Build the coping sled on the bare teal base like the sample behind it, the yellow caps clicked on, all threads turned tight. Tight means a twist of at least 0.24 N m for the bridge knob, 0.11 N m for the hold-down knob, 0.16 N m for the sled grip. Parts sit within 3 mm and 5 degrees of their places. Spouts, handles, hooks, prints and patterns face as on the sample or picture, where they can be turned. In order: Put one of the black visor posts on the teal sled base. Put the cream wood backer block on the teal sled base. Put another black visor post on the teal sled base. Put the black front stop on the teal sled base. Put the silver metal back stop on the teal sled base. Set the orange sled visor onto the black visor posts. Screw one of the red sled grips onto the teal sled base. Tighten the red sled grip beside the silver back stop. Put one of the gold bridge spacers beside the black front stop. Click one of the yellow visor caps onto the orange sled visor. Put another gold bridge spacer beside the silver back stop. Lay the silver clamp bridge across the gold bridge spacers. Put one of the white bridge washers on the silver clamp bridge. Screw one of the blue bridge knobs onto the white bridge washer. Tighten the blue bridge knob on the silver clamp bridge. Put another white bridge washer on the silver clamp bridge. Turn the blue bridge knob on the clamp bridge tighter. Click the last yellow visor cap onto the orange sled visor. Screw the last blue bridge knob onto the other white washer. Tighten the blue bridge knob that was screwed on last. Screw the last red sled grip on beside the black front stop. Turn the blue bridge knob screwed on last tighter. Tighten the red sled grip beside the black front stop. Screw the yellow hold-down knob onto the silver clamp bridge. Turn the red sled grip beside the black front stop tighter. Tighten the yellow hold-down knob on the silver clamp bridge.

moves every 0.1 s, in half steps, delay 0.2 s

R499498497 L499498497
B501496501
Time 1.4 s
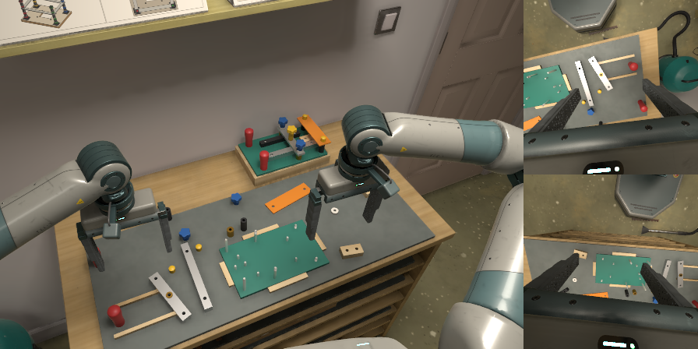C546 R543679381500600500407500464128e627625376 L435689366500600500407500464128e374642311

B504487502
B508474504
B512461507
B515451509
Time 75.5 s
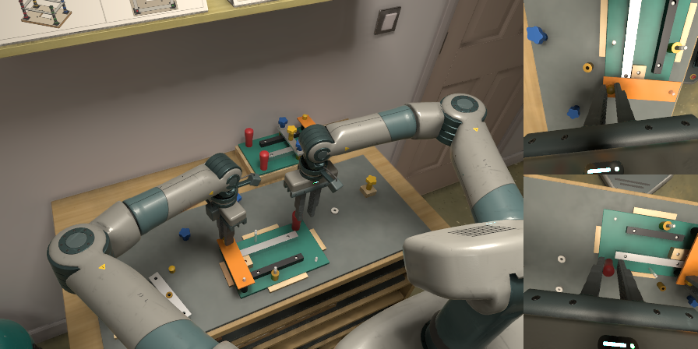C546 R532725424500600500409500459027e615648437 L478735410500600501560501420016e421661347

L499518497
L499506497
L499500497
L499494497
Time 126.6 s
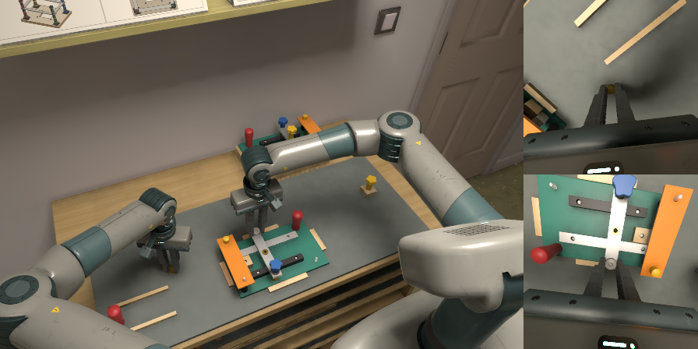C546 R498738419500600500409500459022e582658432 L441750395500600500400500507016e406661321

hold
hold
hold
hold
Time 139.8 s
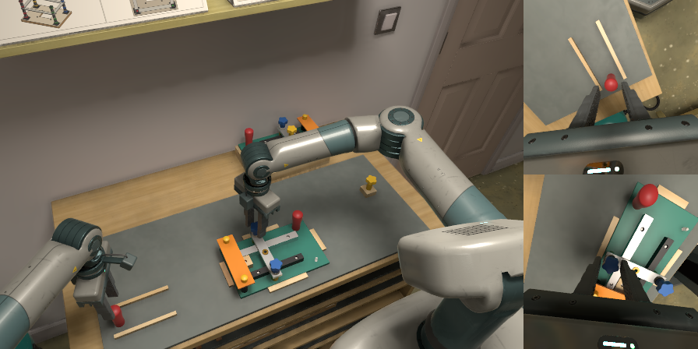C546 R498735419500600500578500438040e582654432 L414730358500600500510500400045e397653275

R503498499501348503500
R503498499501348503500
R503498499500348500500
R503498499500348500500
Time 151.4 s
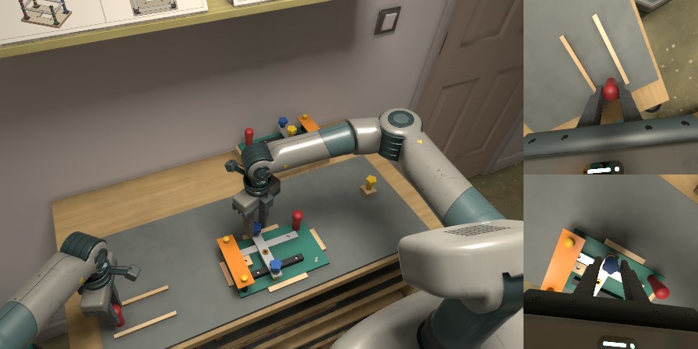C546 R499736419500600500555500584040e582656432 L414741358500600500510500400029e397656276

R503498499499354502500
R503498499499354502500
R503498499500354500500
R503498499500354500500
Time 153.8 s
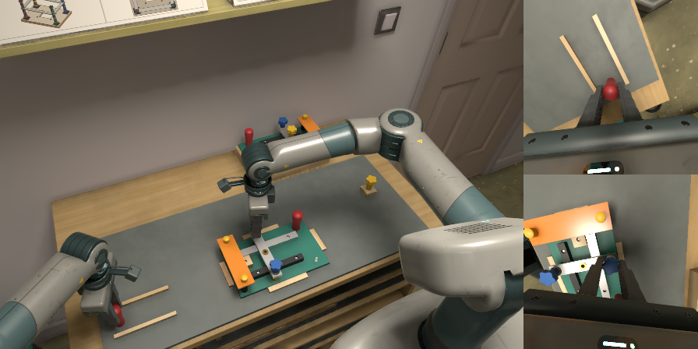C546 R498736419500600500513500599032e582656432 L414741358500600501510501400029e397656276

R504498498500648500500e496496500 Le498504506
R504498498500648500500
R504498498500648500500
R504498498500648500500
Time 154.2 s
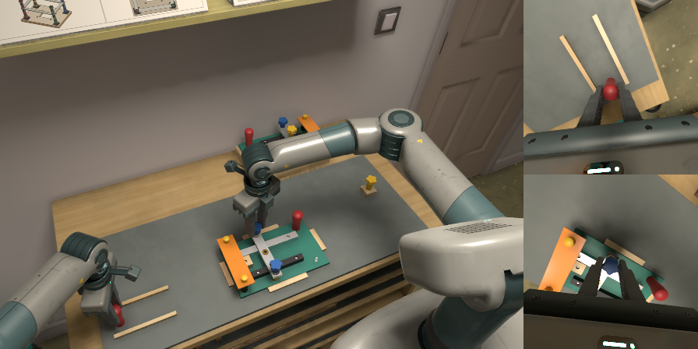C546 R498736419500600500582500557032e582656432 L414741358500600500510500400029e397656276

R504498498500650500500
R504498498500644500500
R502498497500620500500e497496498
R503498499500588500500
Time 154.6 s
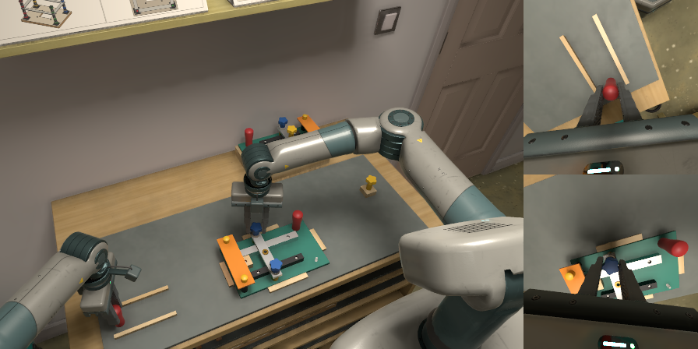C546 R499736419500600500598500480033e582656432 L414741358500600500510500400029e397656276

R502498501500554500500
hold
hold
hold
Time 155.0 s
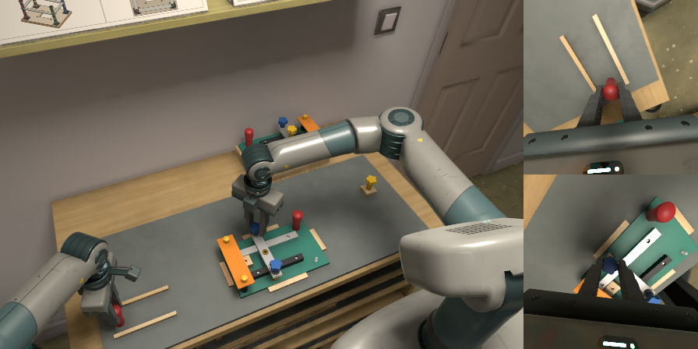C546 R499736419500600500584500446031e582655432 L415741358500600500510500400029e397656276

hold
R501498498499504502510 L503498499
R501498498499504502509 L503484499
R503494499 L509462501498496499500
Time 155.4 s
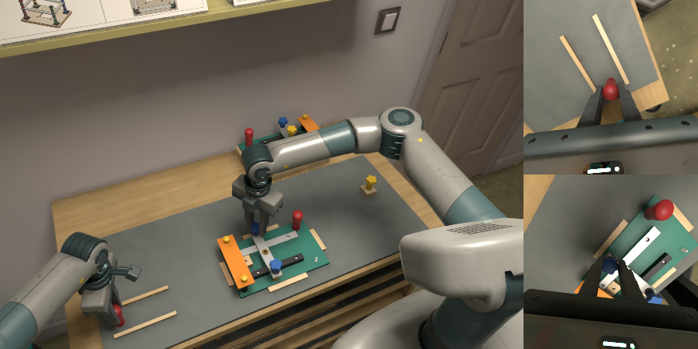C546 R499736419500600500583500445041e582655432 L415741358500600500510500400029e397656276

R503478499 L531430510500480500500
R506456502500500500500 L563408521500462500500
R516422508500492500500 L599410534499438502500e502460565
R536400518500478500500 L626426544500422500500
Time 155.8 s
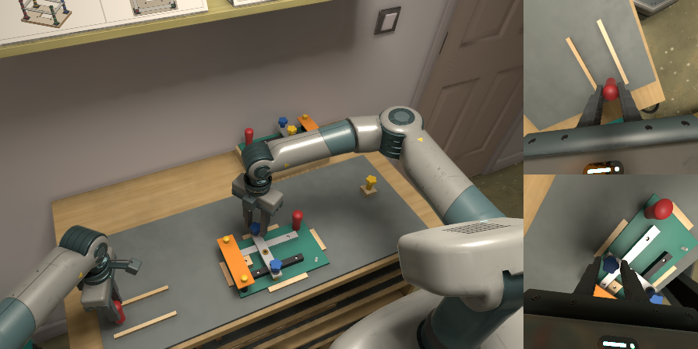C546 R499733419500600500583500444040e582654432 L418732359500600500519500402029e397654277

R572414540500454500500 L642448549500412500500
R606446560500432500507e605472521 L648464551500406500500
R633484574500416500500 L652476551500404500500
R643506581500408500500 L656484553500400500500
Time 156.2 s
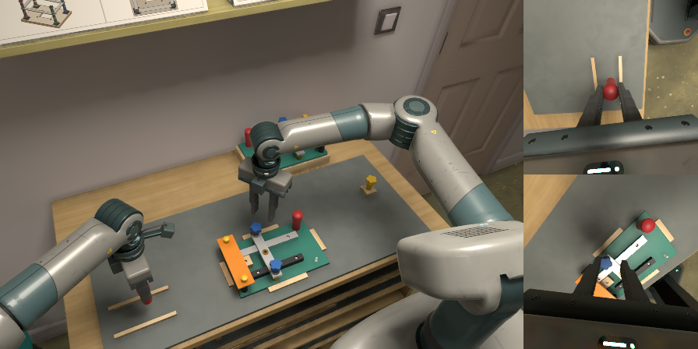C546 R508720424500600500592500462047e593647434 L439722367499600500560500420029e398648293

R649520582500404500500 L657488554501400498500
R648522584500402500500 L657488554501398498500e552478651
R650524585501402498500 L657488554501398498500e564476654
R651522583501402498500 L658488553501398498500e575474651
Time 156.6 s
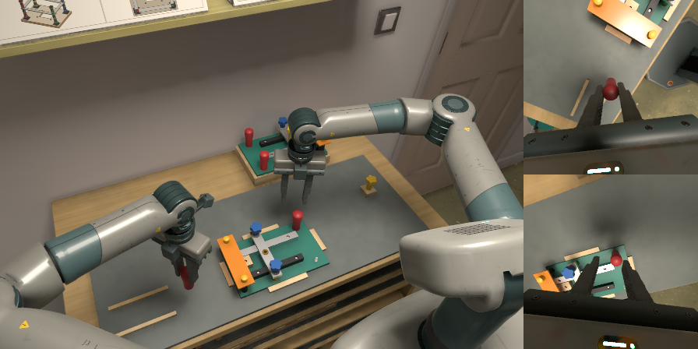C546 R531722438499600500599501513047e616649437 L464720376499600500593501464029e405644316

R651524583501402498500 L657488554501398498500e589478651
R650524585500402500500 L657488554501398498500e600478646
R648524584500402500500 L657488554500398500500e608476639
R648522584500402500500 L657488554502398501500e618476631
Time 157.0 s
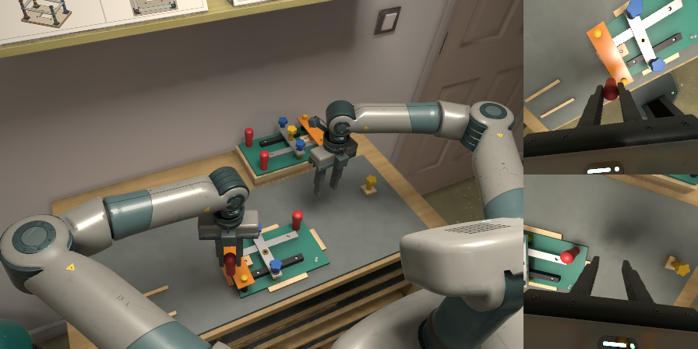C546 R555726452499600500578501563047e638652434 L489719384500600499598500520029e418639341

R646522583501402498500 L656488553502400501500e625478621
R640520579503406499500 L656488553503400499500e628482609
R615516565503422499500 L654496552501400498500e636484600
R586512547503442499500 L652508551501400498500
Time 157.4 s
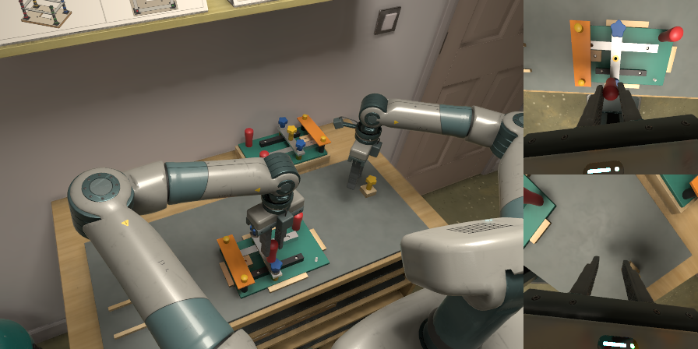C546 R579730465500600499534501594047e656655428 L515717393499600499572501569029e438635361

R551506528501464498500 L638534547501408498500
L621558541503420499500
L583570529503444499500
L545566514503468499500
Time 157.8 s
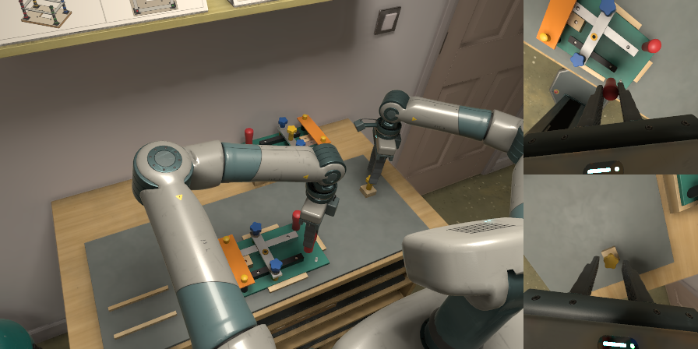C546 R590732472500600500509500600047e662656426 L538721402499600499528501596029e460635375

L516544505
hold
L499506497
hold
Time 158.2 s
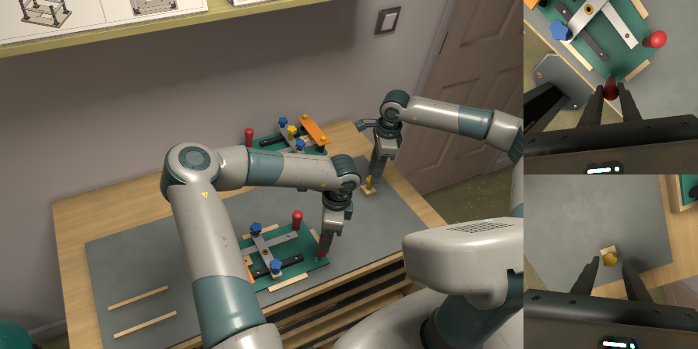C546 R590732472500600500508500600047e662656426 L544730404500600500515500599029e466640379

hold
hold
hold
R497498498 L495500497
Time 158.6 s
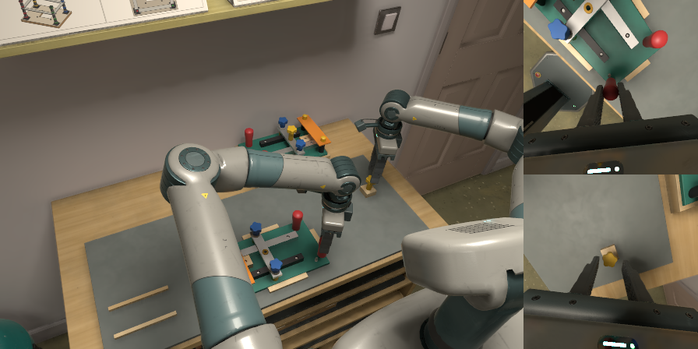C546 R590732472500600500508500600047e662656426 L544730404500600500515500599029e466641379

R495498497
L496500495
L498498496
hold
hold
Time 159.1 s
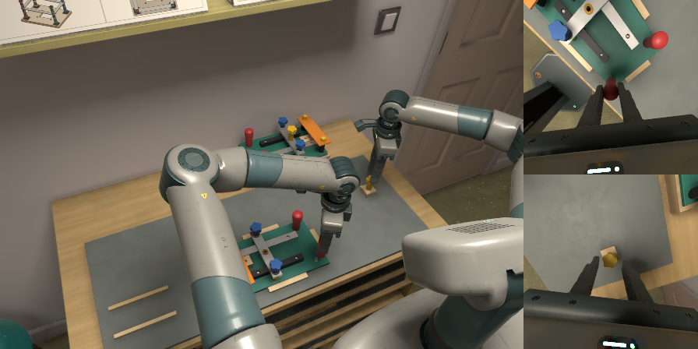C546 R590732472500600500508500600047e661656426 L544730404500600500515500599029e466641379

R499496497 L489504498
L481510497
L482518495
L489522495
L497526498
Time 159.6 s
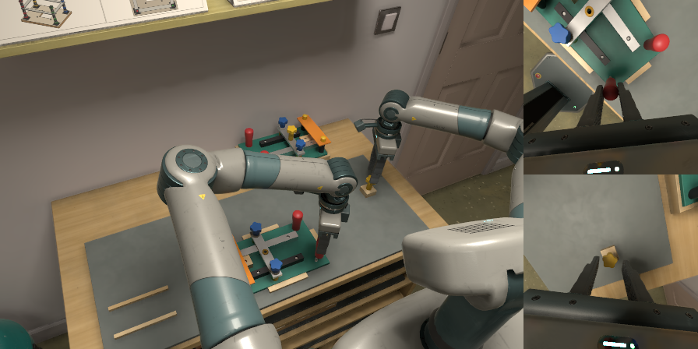C546 R590732472500600500508500600047e661656426 L542732404500600500515500599029e464642378

L498528499
L499524497
L499518497
L499510497
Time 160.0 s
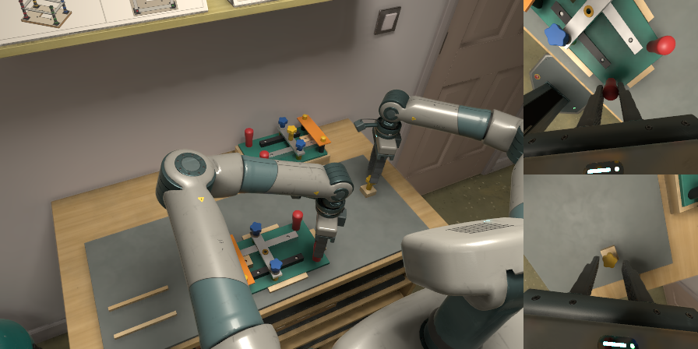C546 R590732472500600500508500600047e661656426 L541736404500600500515500599029e464645378

hold
hold
L499502497500544500500
L498502496500592500500
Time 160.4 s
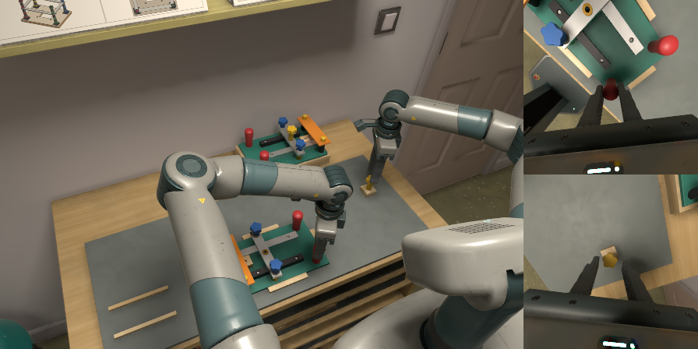C546 R590732472500600500508500600047e661656426 L541737404500600500515500599029e464645379

L498502496500628500500
L498502496500642500500
L498502496500646500500e496510500
L498502496498648499500
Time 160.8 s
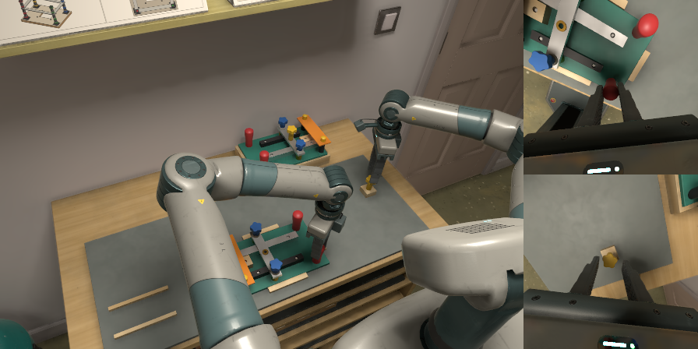C546 R590732472500600500508500600047e661656426 L541737404500600500558500581029e464646379

L497502498498650499500
L497502498498650499500
L497502498500650500500e502508501
L497502498500650500500
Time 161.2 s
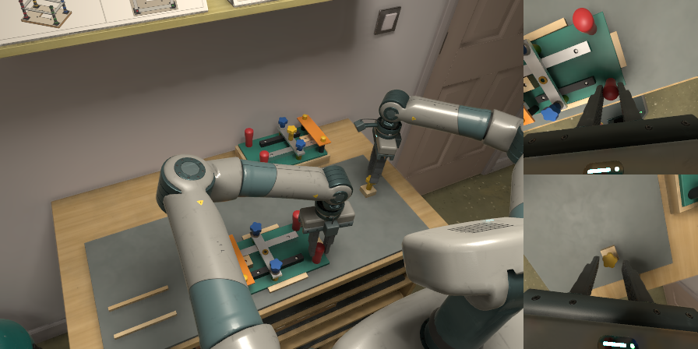C546 R590732472500600500508500600047e661656426 L541737404500600500600500502029e463648378

L497502498500650500500
L498502499500648500500
L498502499498648499500
L498502499498648499500e502506501
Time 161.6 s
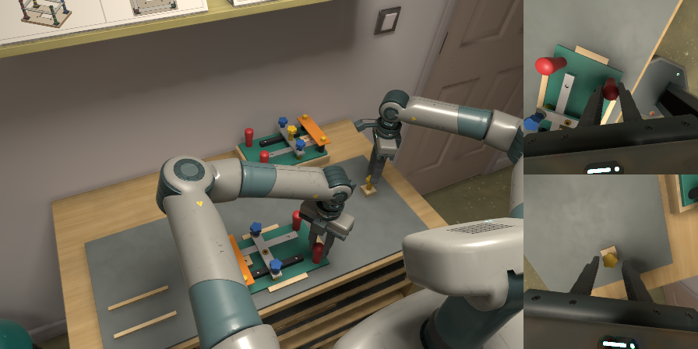C546 R590732472500600500508500600047e661656426 L541737404500600500569500428029e463648378

L498502499498650499500
R499498497 L498502499498650499500
L498502499498650499500
L498502499500650500500
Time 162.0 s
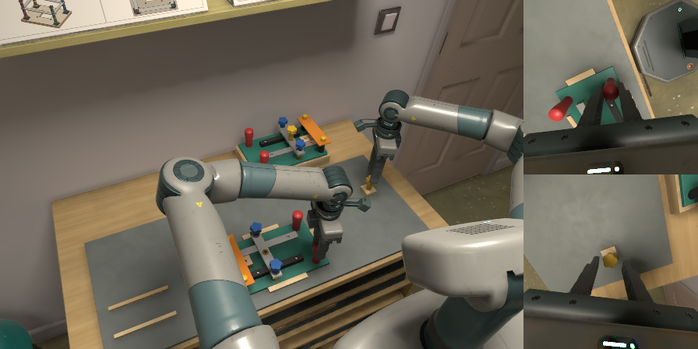C546 R590732472500600500508500600047e661656426 L541737404500600500494500400029e463649378

L498502499500650500500
L498502499500650500500e502504501
L498502499500648500500
L500502500500648500500
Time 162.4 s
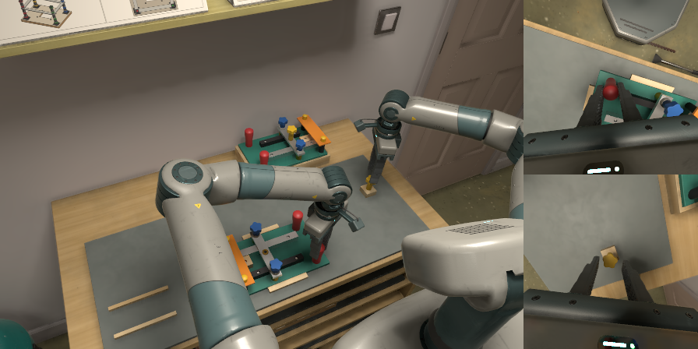C546 R590732472500600500508500600047e661656426 L541737404500600500422500437029e463650378

L501502498500648500500
L499502497500650500500
L499502497500650500500
L499502497500650500500
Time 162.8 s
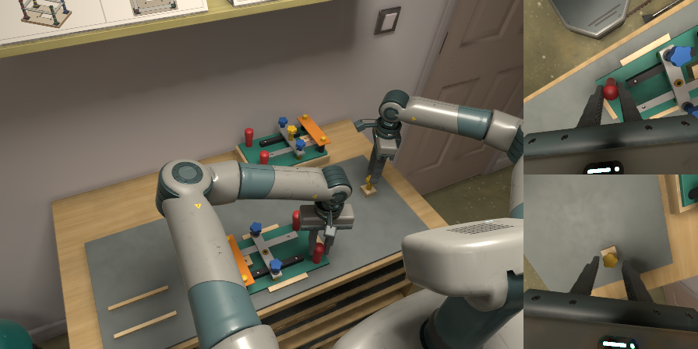C546 R590732472500600500508500600047e661656426 L541738404500600500401500514029e463650378

L499502497500648500500e502504501
L499502497500616500500
L499502497500570500510
L499502497500498500509
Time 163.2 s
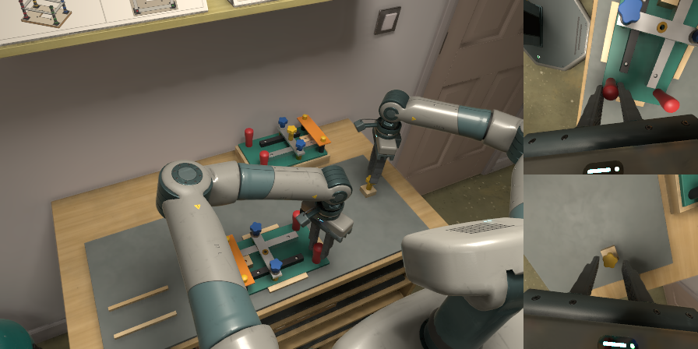C546 R590732472500600500508500600047e661656426 L541738404500600500441500581029e463651378

L498502499500432500500
L497498498500384500500
L498498496500360500500e500500500
L498498496500352500500
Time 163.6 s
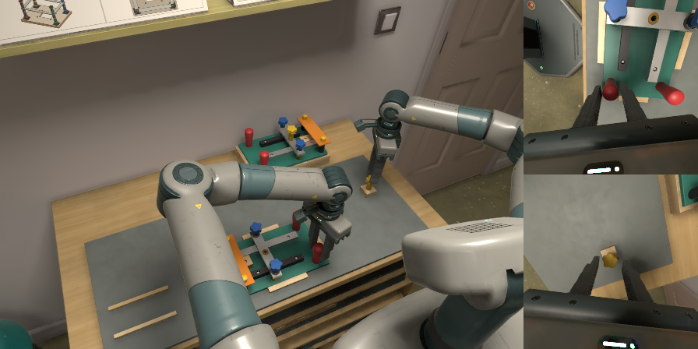C546 R590732472500600500508500600047e661656426 L541738404500600500426500567038e463651378

L499498497502348501500
L499498497500348500500
L499498497500348500500e506496502
L499498497500348500500
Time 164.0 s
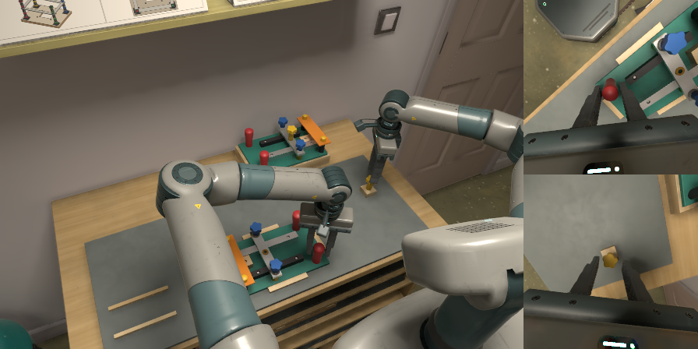C546 R590732472500600500508500600047e661656426 L541738404500600500400500501038e463651378

L499498497500348500500
L499498497500348500500
L499498497500348500500
L499498497500346500500
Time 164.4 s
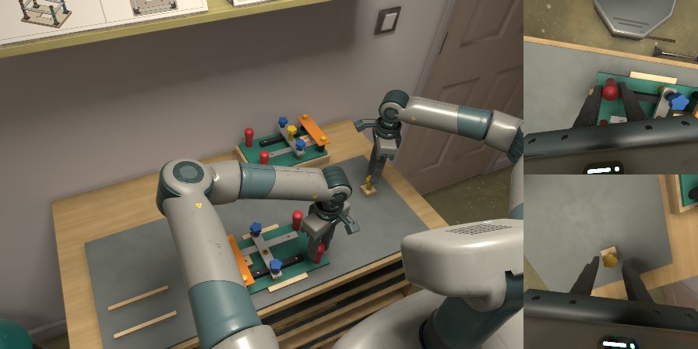C546 R590732472500600500508500600047e661656426 L541738404500600500441500419038e463650378

L498498499500346500500
L499498497502348501500e502496501
L499498497502348501500
L499498497502348501500
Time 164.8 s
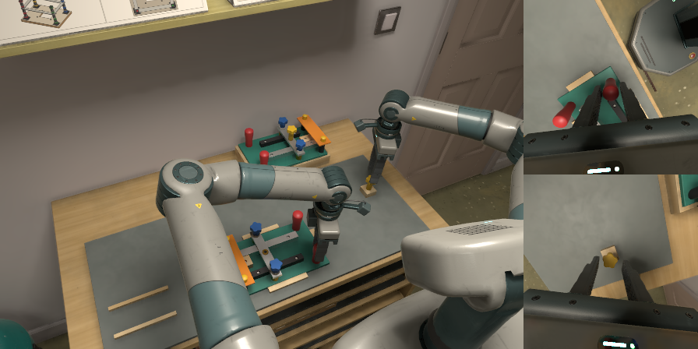C546 R590732472500600500508500600047e661656426 L541738404500600500523500403038e463650378

L499500497500348500500e502498501
L499500497500348500500
L498498499500348500500
L499498497500348500500e506494502
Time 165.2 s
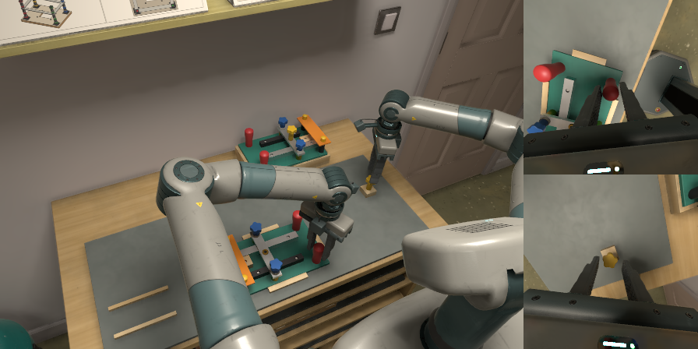C546 R590732472500600500508500600047e661656426 L541738404500600500588500453038e463649378

L499498497500348500500
L499498497500346500500
L499498497500348500500
L499498497500380500500
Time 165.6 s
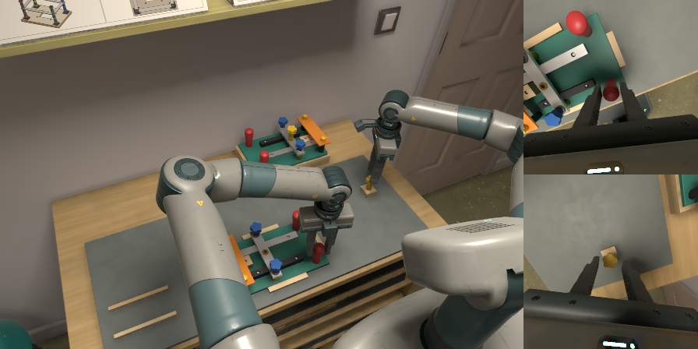C546 R590732472500600500508500600047e661656426 L541738404500600500593500536038e463648378

L499498497500430500486
L499498497500502500500
L499498497500570500500
L499498497500618500500e502502501
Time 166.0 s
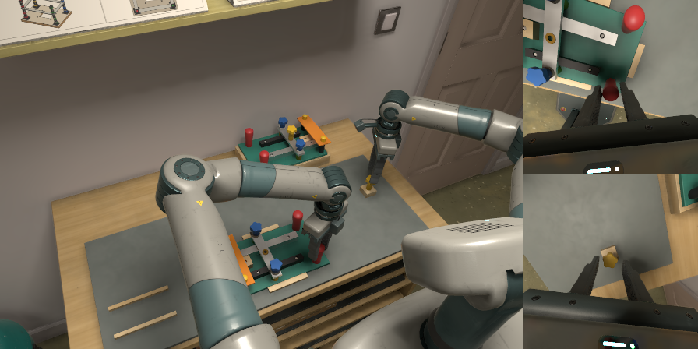C546 R590732472500600500508500600047e661656426 L541738404500600500566500575029e463648378

L499498497500640500500
L499498497500648500494
L499498497500652500500
L499498497500652500500
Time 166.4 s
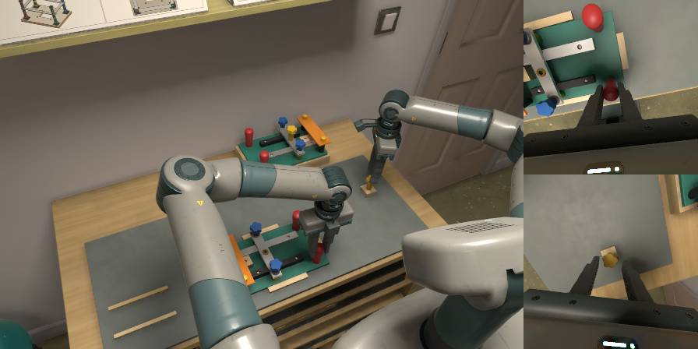C546 R590732472500600500508500600047e661656426 L541738404500600500599500515029e463648379

L498498496500652500500
L498498496500652500500e502506501
L498498496500654500500
L498498496500654500500
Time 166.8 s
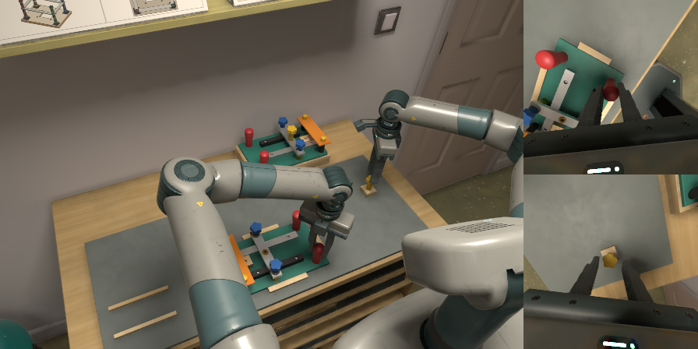C546 R590732472500600500508500600047e661656426 L541738404500600500583500444029e463649379

L498498496500652500500
L497498498498652499500e502506501
L497498498498652499500
L498498499498652499500
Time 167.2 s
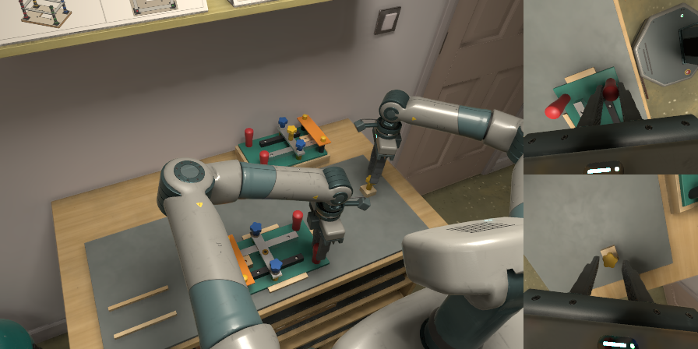C546 R590732472500600500508500600047e661656426 L541738404500600500501500400029e463650379

L498498499498652499500
L498498499498652499500e502506501
L498498499500652500500
L498498499500652500500
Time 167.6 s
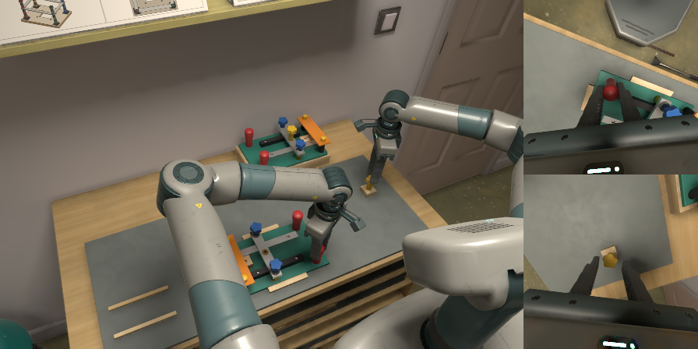C546 R590732472500600500508500600047e661656426 L541738404500600500426500433029e463651378

L498498499500654500500
L498498499500654500500e500500500
L498498499500652500500
L498498499500652500500
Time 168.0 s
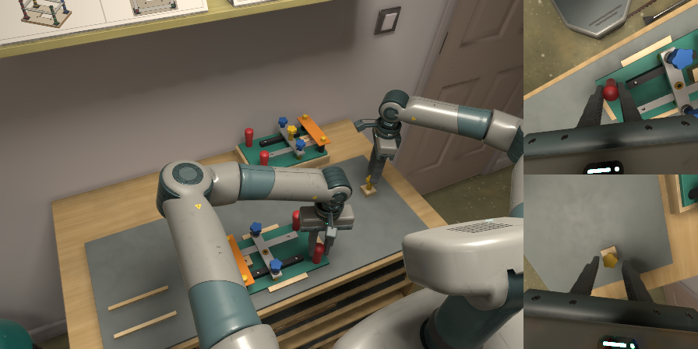C546 R590732472500600500508500600047e661656426 L541738403500600500401500512029e463651378

L498498499500650500500
L498498499500620500500
hold
L499498497500532500500
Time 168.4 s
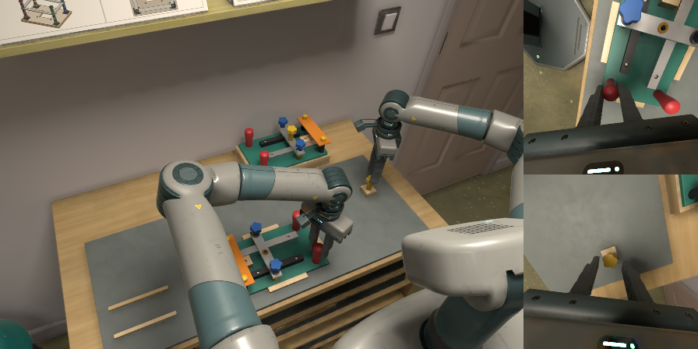C546 R590732472500600500508500600047e661656426 L541738404500600500441500581029e463651378

hold
hold
hold
L499498497500456500510
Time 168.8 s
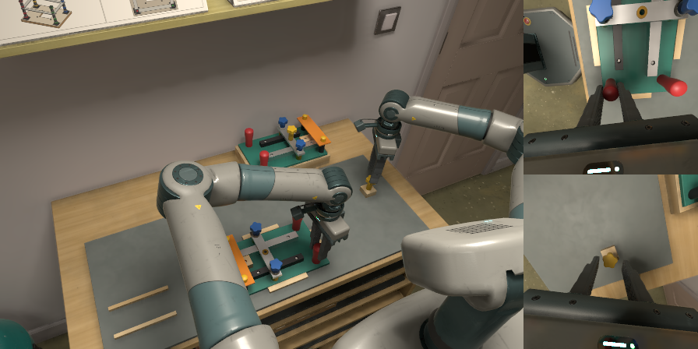C546 R590732472500600500508500600047e661656426 L541738404500600500453500588029e463651378

L499498497500410500509e500496500
L499498497500374500500
L499498497500360500500
L499498497500356500500
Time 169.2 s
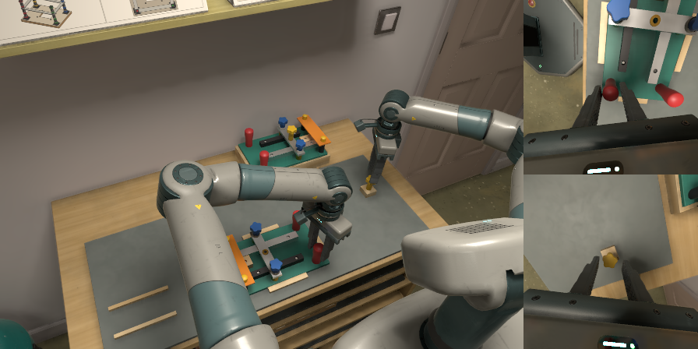C546 R590732472500600500508500600047e661656426 L541738404500600500424500565038e463651379

L499498497500354500500
L498500499500354500500
L498500499502354501500e500494500
L499498497502354501500
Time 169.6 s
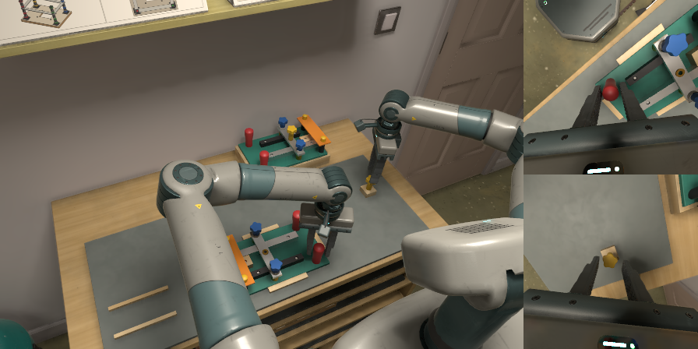C546 R590732472500600500508500600047e661656426 L541738404500600499401500489038e463651378

L499498497502354501500
L499498497500354500500
L499498497500354500500
L499498497500354500500
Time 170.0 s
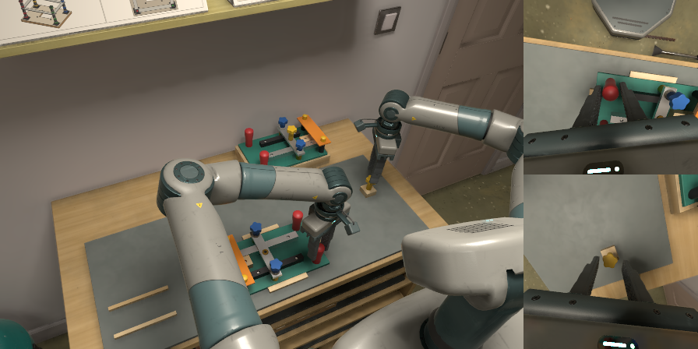C546 R590732472500600500508500600047e661656426 L541739404500600500440500420038e463650379

L499498497502354501500e500496500
L499498497502354501500
L499498497502354501500
L499498497500356500500
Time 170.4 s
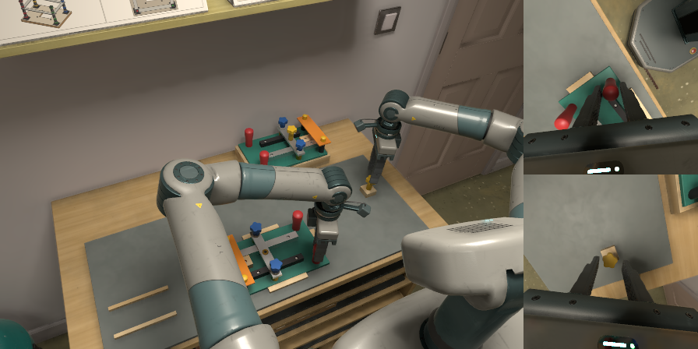C546 R590732472500600500508500600047e661656426 L541739404500600500517500401038e463650379

L499498497500356500500
L499498497500354500500e500498500
L499498497502354501500
L499498497502354501500
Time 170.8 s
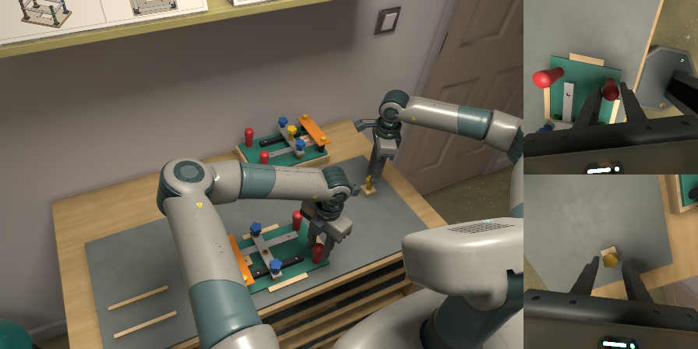C546 R590732472500600500508500600047e661656426 L541739404500600499583500445038e463650379

L499498497502362501500
L499498497500400500500
L498498499500450500486
L499498497500522500500e500498500
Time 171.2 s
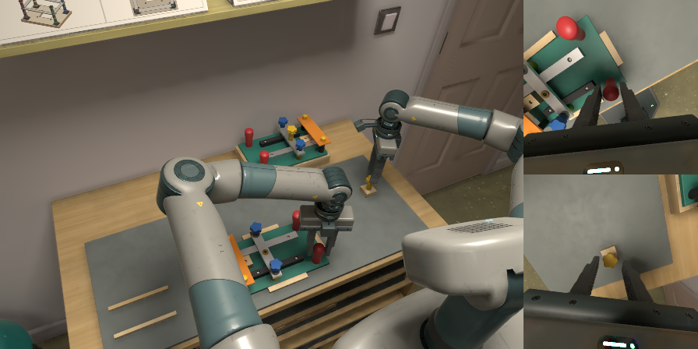C546 R590732472500600500508500600047e661656426 L541738404500600500599500510038e463649379

L499498497500582500500
L499498497500622500500
L499498497500638500494
L499498497501644498500
